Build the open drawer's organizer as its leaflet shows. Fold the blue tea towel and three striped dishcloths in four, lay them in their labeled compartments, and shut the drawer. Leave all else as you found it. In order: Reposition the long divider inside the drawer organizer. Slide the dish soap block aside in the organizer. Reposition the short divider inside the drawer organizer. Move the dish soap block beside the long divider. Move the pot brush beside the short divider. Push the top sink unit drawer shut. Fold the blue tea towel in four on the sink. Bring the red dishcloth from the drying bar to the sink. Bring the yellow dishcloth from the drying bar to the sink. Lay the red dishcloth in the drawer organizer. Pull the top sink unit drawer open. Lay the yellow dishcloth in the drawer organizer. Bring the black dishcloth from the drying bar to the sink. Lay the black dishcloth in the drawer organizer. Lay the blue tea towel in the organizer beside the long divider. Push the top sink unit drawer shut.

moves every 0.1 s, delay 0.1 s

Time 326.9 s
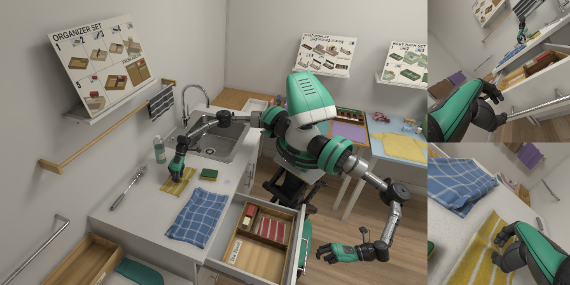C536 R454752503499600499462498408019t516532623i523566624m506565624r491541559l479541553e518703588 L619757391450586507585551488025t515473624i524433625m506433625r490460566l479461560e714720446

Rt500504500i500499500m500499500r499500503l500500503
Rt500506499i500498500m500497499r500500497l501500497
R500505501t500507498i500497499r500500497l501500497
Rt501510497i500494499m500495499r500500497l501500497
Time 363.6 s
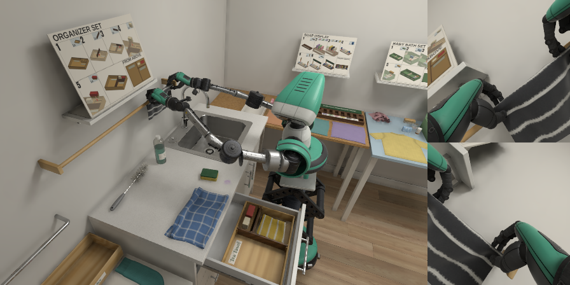C536 R436653599420555525445417508012t515528625i525555626m506554625r490543556l478542551e566676602 L417653556426555538545583467016t516469625i524437626m507438625r490457556l478458551e521683479

R499503501t500509498i498494498m500496499r500499501l501500501
R498504502t500505499i499496499m500497499r500499503l501499502 L500499500i499509498
R499503502t500507498i499495498 L500500500
R499503501t500509498i499494498m500495498 L500500500i499507498
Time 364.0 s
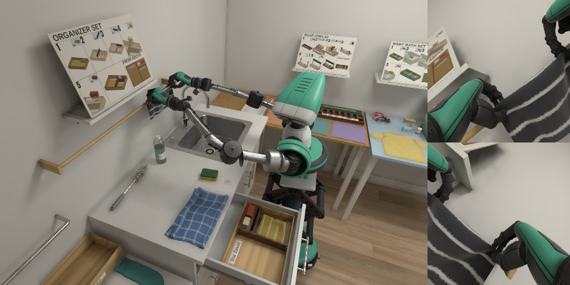C536 R437652599420555525445417507003t516534624i524551626m506552625r490542558l479541552e566676603 L419652556426555538544583467013t516468624i524439625m506441624r490457556l478458551e521683478

R499503501t500510498i498493498m499494498 L500500500
R499502501t501511497m499494497r500500499 Lt500487496
R499502501t501513496i498492497m499492497l500501499 L498501500t500494498i500501499m501500500r500500501l500500501
R500502501t501514496i498492497m500492497r500501498 L498501500t500494498i500502499
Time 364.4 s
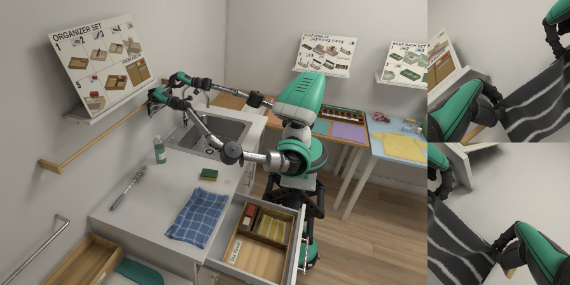C536 R437652598420555525445417507001t516535624i524549625m506551625r490542558l479541553e566676603 L420651555426555539544583467002t516461622i523443624m506443623r490457556l478458551e521683477

R500502501t501514495 L499501500t500493498m500501500
R500501501t501515495i497492497m499491496l500500499 L499500500t500492498i499503500m500502500
R500501500 L500500500i499503499
R501501500i497492497r499500499 L500500499t500492497i499504499m500503499r500500499l501500499e501497496
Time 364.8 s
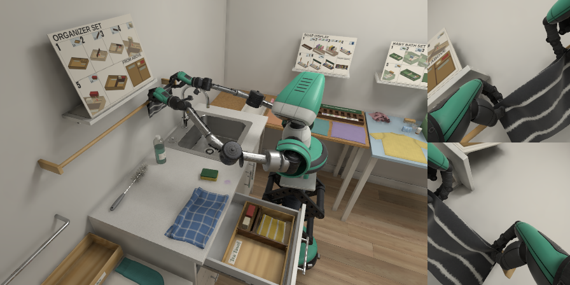C536 R438652598420555525445417508000t516534624i524548625m507550625r490543557l478541551e566676604 L420651555426555538544583467001t517460622i523443624m506443624r490457557l478458552e521683476

L500500499t500492497m499504498
R501499500t501516495 L501499499i500505499
hold
R502499499 L502499499m500503499
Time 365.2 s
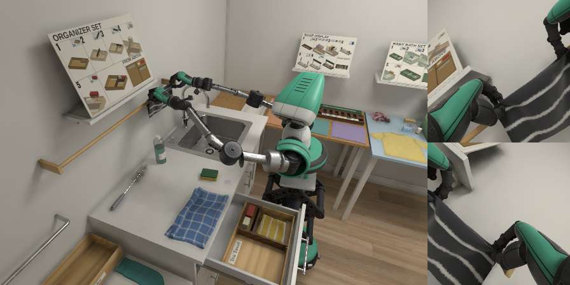C536 R438652598420555525445417508000t516534624i524548625m506550626r490543556l478541551e567676605 L420651555426555538544583467001t517459622i523443625m506444623r490457556l478458551e521682475

R502499499 Lt500492497i499505498
R502498499 L502498499
R502498500 L502498500
hold
